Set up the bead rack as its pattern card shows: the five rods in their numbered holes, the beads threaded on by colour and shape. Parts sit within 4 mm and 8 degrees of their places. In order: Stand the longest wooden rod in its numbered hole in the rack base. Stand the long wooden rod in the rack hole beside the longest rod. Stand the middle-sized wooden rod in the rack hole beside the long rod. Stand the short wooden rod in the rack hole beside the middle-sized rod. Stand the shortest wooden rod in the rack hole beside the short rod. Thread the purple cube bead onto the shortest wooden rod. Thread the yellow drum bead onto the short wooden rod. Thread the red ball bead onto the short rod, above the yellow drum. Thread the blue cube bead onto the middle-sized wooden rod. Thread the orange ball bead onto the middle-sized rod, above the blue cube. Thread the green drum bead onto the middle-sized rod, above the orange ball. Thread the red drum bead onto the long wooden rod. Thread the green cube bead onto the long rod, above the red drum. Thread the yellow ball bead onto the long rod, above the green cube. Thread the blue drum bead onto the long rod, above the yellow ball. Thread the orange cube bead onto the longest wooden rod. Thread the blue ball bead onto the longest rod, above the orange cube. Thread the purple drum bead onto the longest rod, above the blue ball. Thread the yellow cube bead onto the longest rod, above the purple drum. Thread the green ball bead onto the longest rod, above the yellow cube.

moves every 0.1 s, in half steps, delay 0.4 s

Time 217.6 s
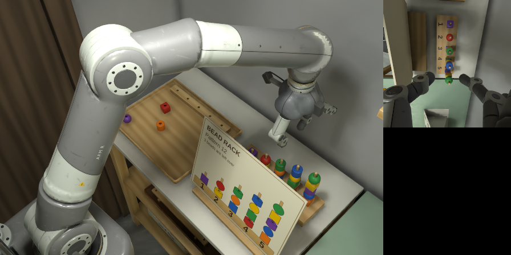C550 R554702416504600503575495566049t500463676i530624657m500535678r470622659e464607377

hold
hold
hold
hold
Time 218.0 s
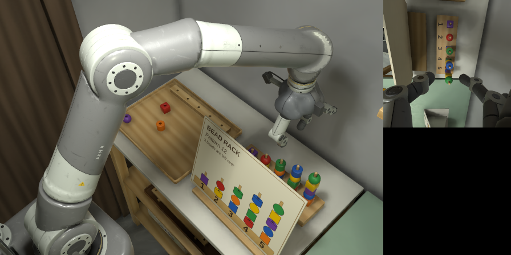C550 R554702416504600503575495566049t500463676i530624657m500535678r470622659e464607377

done
